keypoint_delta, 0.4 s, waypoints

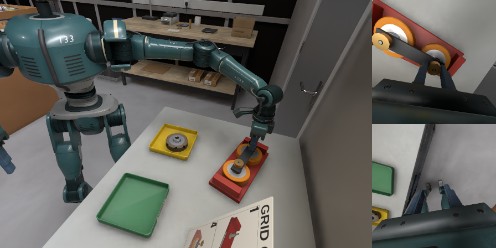R -436 377 284, -1 100 0, -97 -1 -25, 51. L 274 491 519, 0 100 0, 36 0 93, 30. Base. Camera 583, 3 61 79, 100 -4 0

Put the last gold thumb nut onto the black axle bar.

R500500499 L501500498502500511492500493 B500500500
